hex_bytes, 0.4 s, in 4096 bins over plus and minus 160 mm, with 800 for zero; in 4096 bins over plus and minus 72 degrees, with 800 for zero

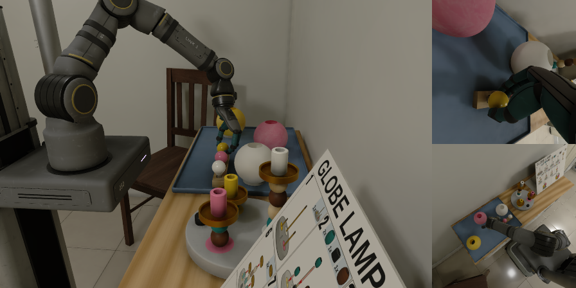R 15 354 846, -35 94 3, 59 24 -77, 29, tips 13 16 105, 17 57 106, 3 58 106. Base. Camera 410, -1 38 93, 100 3 0

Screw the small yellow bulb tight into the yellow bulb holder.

7D67D976E800800800DB080C88F7E180379D7F17FF7C87FA800800800
